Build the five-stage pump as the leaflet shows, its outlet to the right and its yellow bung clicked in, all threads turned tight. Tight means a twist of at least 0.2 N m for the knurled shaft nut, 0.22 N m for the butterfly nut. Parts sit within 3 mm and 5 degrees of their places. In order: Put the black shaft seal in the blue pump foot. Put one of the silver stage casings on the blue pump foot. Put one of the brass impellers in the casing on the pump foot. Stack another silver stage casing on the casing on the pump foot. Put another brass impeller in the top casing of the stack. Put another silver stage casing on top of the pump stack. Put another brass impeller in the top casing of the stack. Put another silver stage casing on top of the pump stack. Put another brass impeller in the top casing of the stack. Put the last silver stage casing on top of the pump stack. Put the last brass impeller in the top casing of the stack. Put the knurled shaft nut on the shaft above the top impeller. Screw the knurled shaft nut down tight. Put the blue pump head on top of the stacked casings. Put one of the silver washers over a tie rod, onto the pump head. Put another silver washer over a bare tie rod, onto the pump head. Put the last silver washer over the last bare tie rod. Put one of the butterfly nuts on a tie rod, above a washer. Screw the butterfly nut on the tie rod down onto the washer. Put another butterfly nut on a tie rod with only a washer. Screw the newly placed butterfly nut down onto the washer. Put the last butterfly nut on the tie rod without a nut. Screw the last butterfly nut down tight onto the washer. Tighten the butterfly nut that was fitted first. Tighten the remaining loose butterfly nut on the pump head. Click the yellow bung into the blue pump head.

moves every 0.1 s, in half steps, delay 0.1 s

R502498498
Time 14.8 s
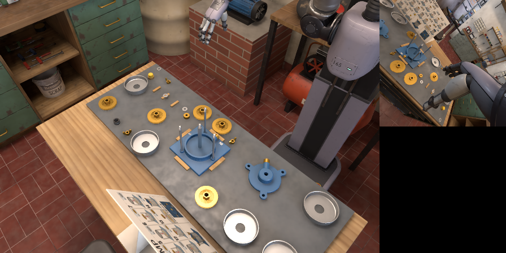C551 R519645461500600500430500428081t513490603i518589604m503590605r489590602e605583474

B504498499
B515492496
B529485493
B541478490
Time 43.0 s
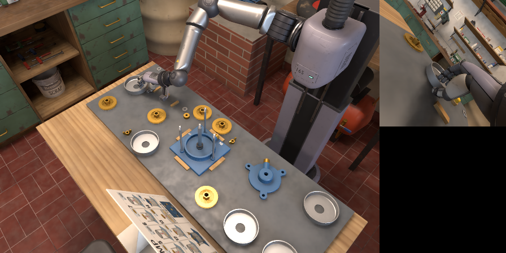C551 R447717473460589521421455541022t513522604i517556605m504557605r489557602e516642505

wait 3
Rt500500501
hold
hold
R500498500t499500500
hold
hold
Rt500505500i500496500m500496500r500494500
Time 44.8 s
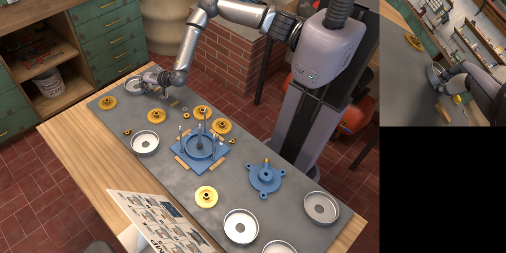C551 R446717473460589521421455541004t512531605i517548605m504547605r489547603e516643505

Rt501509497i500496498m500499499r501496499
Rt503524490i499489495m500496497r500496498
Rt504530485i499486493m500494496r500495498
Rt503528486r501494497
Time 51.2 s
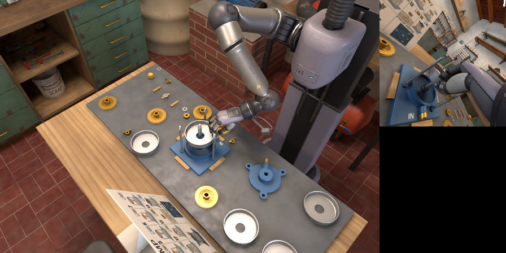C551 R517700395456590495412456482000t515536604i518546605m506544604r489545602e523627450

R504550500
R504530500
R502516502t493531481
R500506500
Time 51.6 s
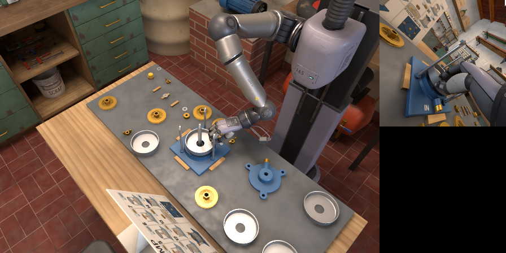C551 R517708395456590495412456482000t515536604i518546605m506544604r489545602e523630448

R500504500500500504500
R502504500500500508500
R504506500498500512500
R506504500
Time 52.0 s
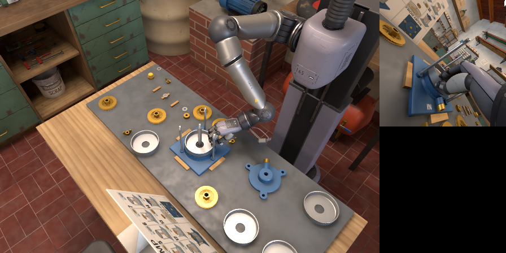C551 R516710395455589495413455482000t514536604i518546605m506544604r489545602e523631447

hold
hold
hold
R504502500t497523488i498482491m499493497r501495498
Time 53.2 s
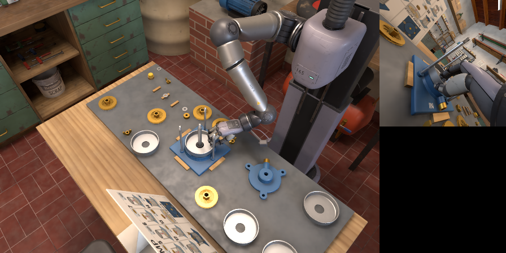C551 R517711395451587495415451483010t514530604i518553605m506552604r489552602e524633445

Rt499496501i500499501m498501501
Rt500501500
hold
Rt500502500m499500500
hold
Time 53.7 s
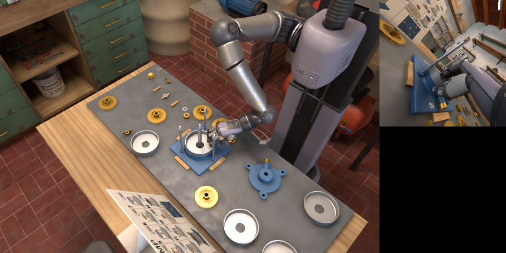C551 R517711395451587495415451483016t513525604i518554606m504554605r489554602e524633445

hold
R502472500
R502444500e496466526
R502406500e498442542
R502384500e500430552
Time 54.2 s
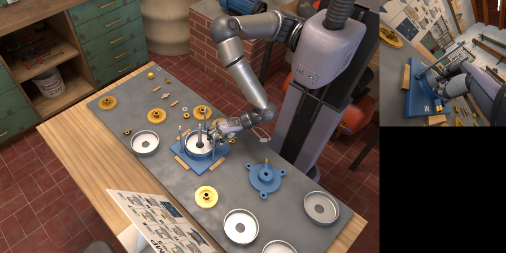C551 R517706395451587494415451482016t513525605i518554606m503554605r489554602e524631446

R502384500500500500500e504432552
R502400500
R502434500
hold
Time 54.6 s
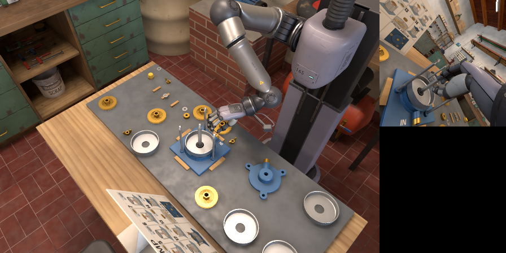C551 R517688395451587494414451482016t513525605i518554606m503554605r489554602e525619455

hold
hold
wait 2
Rt500496501i500505501m500497498r501499500
Rt499486502i498517502m501487488r501490494
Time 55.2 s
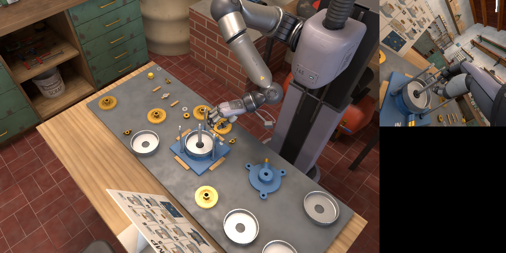C551 R517686395451587495414451483016t513525605i518554606m503554605r489554602e525618455

Rt500474501i497528500m501483473r502481480
Rt500470498i495529497m501489466r502480462
Rt501477497m501497473r501491463
Ri498509497m501500485r500500478
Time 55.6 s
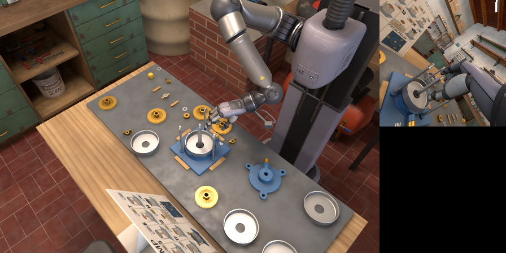C551 R517686395451587495414451483050t512498605i514584606m504537573r492532572e525618455

Rm500499493r500500492
Rr500500496
hold
Rm500500499
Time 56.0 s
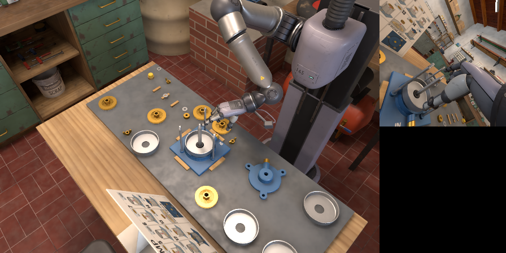C551 R517686395451587495414451483061t513490603i513589604m505537563r491533557e525618455

Rt500502501i500498501
R500494484498502496500t500514501i500485501
R496486460494504490500t500516501i500483501
R490478426488506480500t500511500i500487500
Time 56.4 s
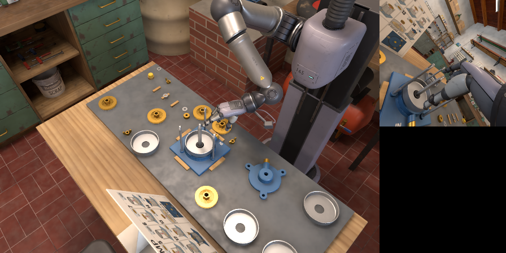C551 R516686394453588494414452484045t513498604i513576605m505537562r491534556e525618455

R486474396482510472500t500505500i500488500
R482480374478512468500t500504499i500488501e508528454
R482494362474514466500i500494500e510542442
R482522366472514464500t500508499i500495500e512558432
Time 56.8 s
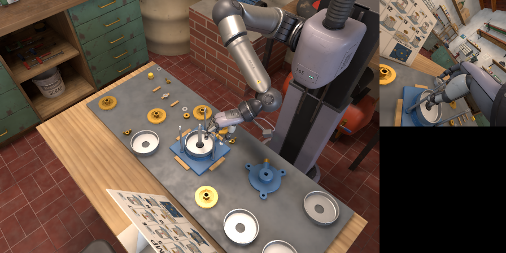C551 R514683376467593487406466494031t513506605i513563606m505537562r491534556e526622449

R482550374470514464500t500509500e512572432
R486582396470514466500t500510500e508582442
R488606422468514466500t500508499i501489498m500500499r500500499e502586456
R492614450470512470500t500502500i499500500m501500500r501500500e496580474
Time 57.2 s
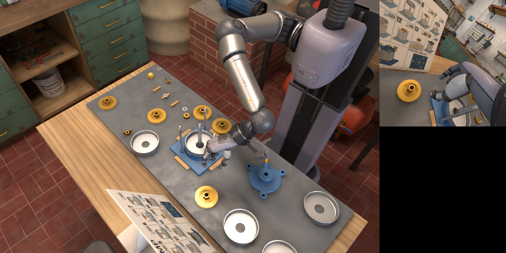C551 R512691359482595477402482504021t513515605i513561605m505537562r491534556e528630440

R496604474474510476500t500501500e490572490
R500576488480508484500m500500501e492548498
R502544498i500502500e494530500
Rr499500500
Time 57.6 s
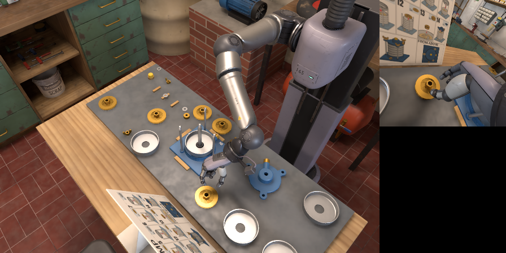C551 R511707354493593464401496511019t513517605i512561605m505537563r492534556e527642437

hold
hold
hold
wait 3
R492510492
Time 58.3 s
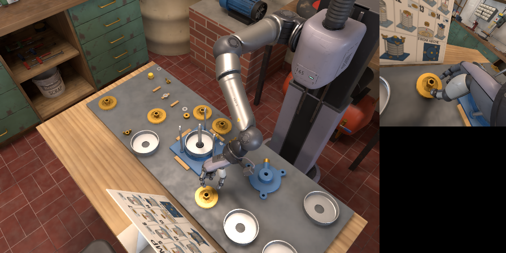C551 R511708354493593463401497512019t513518605i513561605m505537563r491534556e527643437

R484522486500498500500
R480532482
R482536482
R486534486
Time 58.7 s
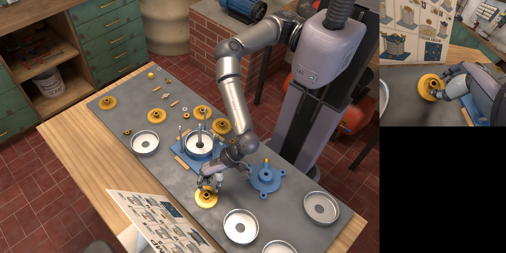C551 R509712352493593463401497511019t513518605i513561605m505537563r491534556e527645436

R492530492
R498520496
hold
hold
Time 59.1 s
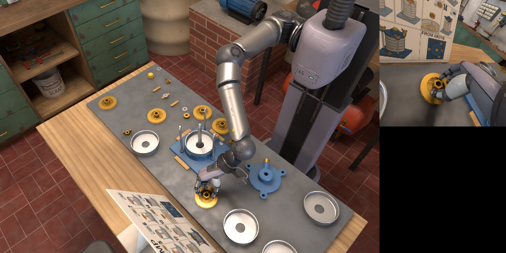C551 R507716350493593463401497511019t513518605i513561605m505537563r491534556e529649434

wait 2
Rt499500500
Rt499505500i500495500
hold
Ri500495500
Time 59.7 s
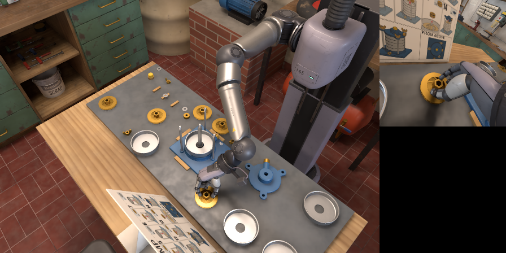C551 R507716350493593463401497511016t513519605i513559605m505537563r491534556e529649434

Rt499505500i500495500
Rt499505500i500495500
Rt499505500i500495500
R500500500t500506500i500499500
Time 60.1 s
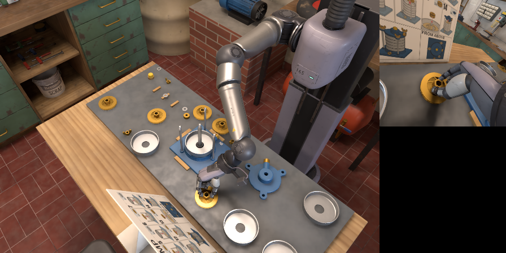C551 R507716350493593463401497511009t513524605i513554606m505537563r491534556e529649434

Rt500505499i501495499m500500499
Rt500509497i501491497m500500498r500500498
Rt500512496i502487496m500500497
Rm500500497r500500497
Rt500513496i502488496m500500497
Rm500500497r500500498
Rt500512497i501489497r500500498
Rt500508498i501493498m500500497r500500498
Rt500507498i501494498r500500498
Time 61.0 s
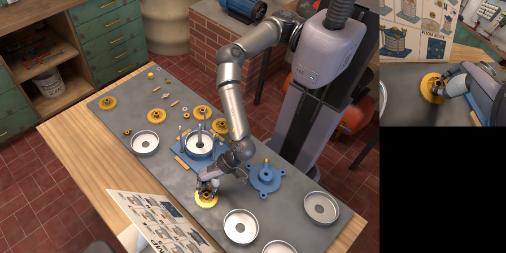C551 R507716350493593463401497511007t513525605i513552606m505537557r491534551e529649434

Rt500508498i501492498m500500498r500501498
R502490502500496502500t500506499i501495499
R500470504500492502500m500500501r500501500
R498442512500480500500
R498410528500464500500r500500501e456442568
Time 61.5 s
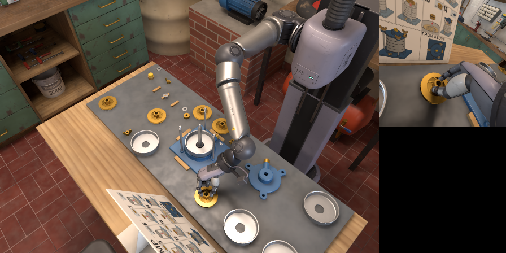C551 R507715350493593463400496509008t513524605i513553606m505537556r491535549e528648435

R496386544500450500500
R494370556498438500500
R494362564498432500500
R494360566500430500500t501507498i501493498e462440636
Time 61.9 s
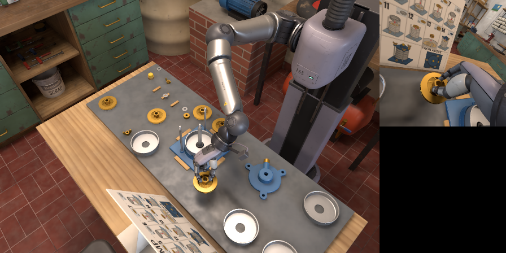C551 R506698357504593463402497482008t513525605i513553606m505537556r491535550e521638447

R494364572500428500500t501508498i501492498
R494368578500424500500i501491498m500500499r500501499
R490384592500420500500t501509498
R490406608500416500500i501491497m500500498
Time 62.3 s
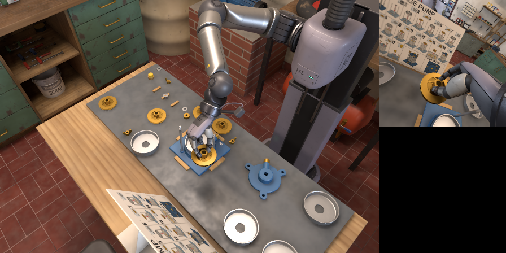C551 R505675370519593469419497442007t513525605i513553606m505537555r491535549e515629474

R488444622498414500500r500500499
R488488628498416500500e492564620
R488526614498424500500
R492550586498436500500
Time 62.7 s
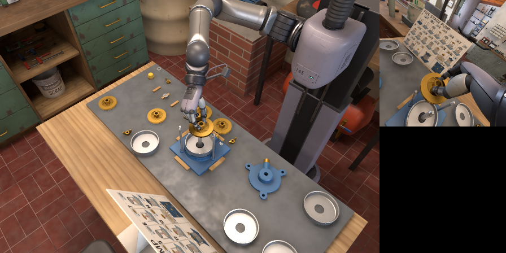C551 R504670388530593478447497415008t513525605i513553605m505537554r491535549e514633489

R496550552498454498500
R500534526
hold
R502504504500496500500
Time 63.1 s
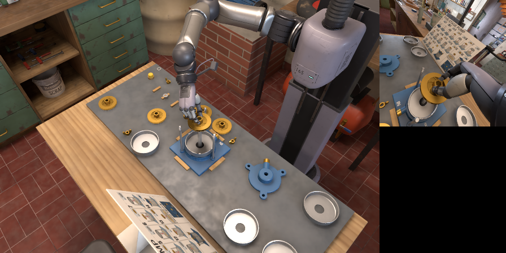C551 R503677397535593485469496405008t513525605i513553605m505537554r491535548e514641497

hold
hold
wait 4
R504510498502502502500
R506522496504504502500
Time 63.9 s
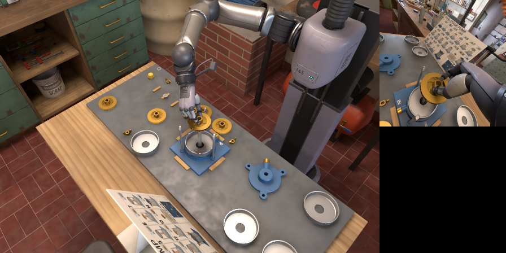C551 R503677397535593486470496405008t513525605i513553605m505537554r491535548e514641497

R506532496506506502500
R506532498
R504528500
R502522500
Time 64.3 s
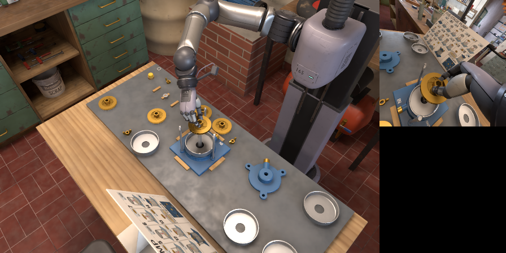C551 R503682396534593487468498405008t513525605i513553605m505537554r491535548e514642496

R502514500
hold
hold
hold
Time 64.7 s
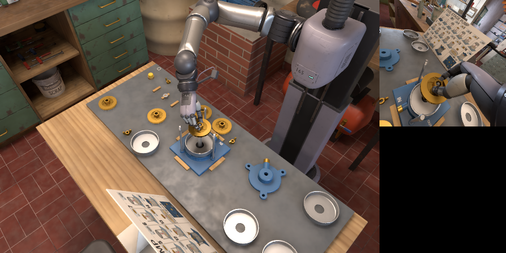C551 R503685397534593487468499405008t513525605i513553605m505537554r491535548e514642496

hold
hold
hold
R502520500
R502544500
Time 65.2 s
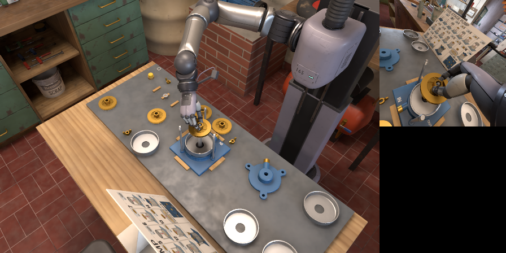C551 R503685397534593487468499405008t513524605i513553605m505537554r491535548e514642496

R502572500
R502590500
R502594500
R502590500e496532492
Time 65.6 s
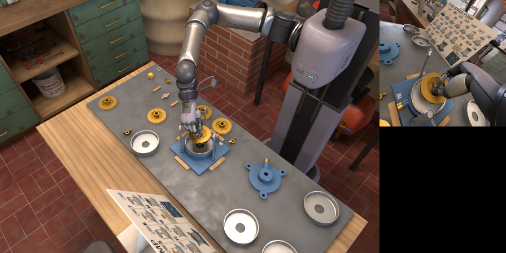C551 R503696397534593487468499405008t513524605i513552605m505537554r491535548e513645496

R504570500e498528496
R504550500e498522496
R502528500t502509497i501493498e500512500
R502512500e500506502
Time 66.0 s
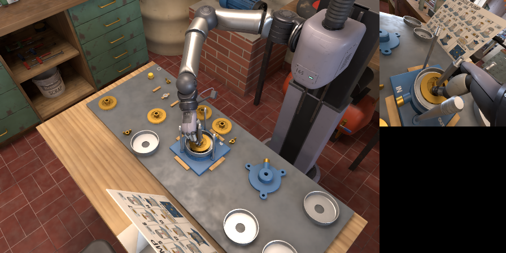C551 R503707397534593487468499405008t513524605i513552605m505537554r491535548e513649495

hold
hold
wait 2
Rt500504499i500496499
Rt499500500i500499500
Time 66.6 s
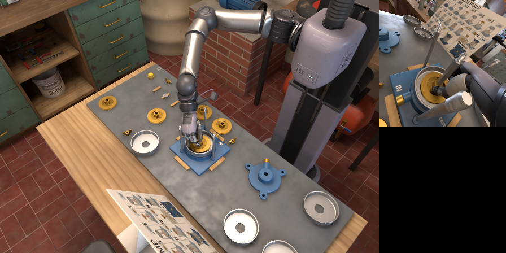C551 R503708397534593487468498405007t514525604i513553605m505537554r491535548e513650495

Rt500499500i500502500
Rt500497500i500503500
Rt500496500i500504500
Rt500495500i500505500m500500502r500499502
Rt500495500r500499504
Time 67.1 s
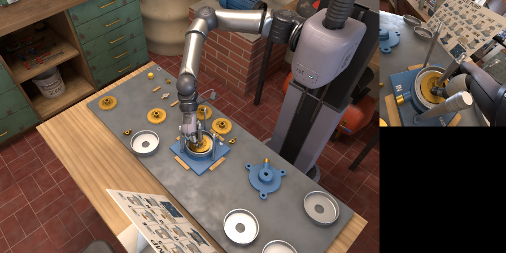C551 R503708397534593487468498405012t514522605i513556606m505537554r491535548e513650495

Rt499496500m500499506r500499505
Rt499497500m500500505r500499504
Rm500500505r500500503
Rt499498500m500500502
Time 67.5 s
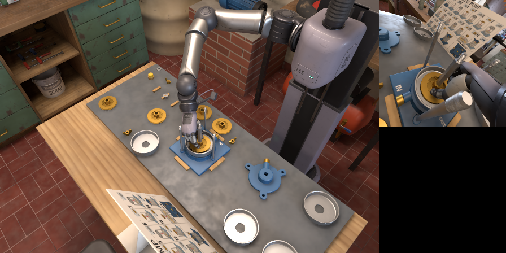C551 R503708397534593487468499405018t513518604i513560606m505536559r491534553e513650494

Rt499499500m500500502
hold
Rt499500500
hold
Rt499501500
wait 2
Rt499501500
R502502498
Rt499501500
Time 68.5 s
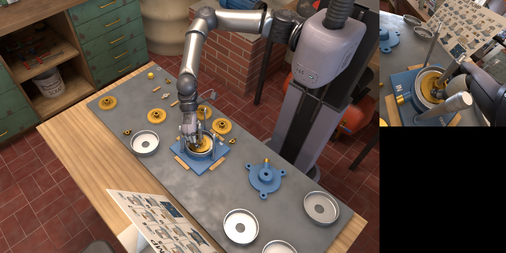C551 R503708397534593487468499405018t513517604i513560606m506536562r491534555e513650494

hold
Rt499502500
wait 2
R502482498
R502458498
